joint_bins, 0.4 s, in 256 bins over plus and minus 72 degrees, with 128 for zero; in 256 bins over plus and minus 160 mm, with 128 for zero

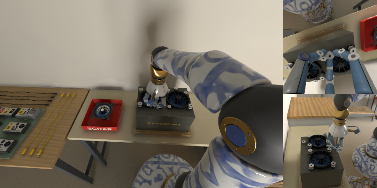R joints -15 0 2 111 0 68 -25, 398 108 245, 0 1 -100, 74 68 1, 19, tips 0 -18 146, 16 9 146, -14 8 146. Torso joints 487. Base. Camera 20 155 711, 69 4 -73, 5 -100 0

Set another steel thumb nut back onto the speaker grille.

136 130 123 126 128 129 32 8 128 128 128 128 128 128 128 128 128 128 128 128 128
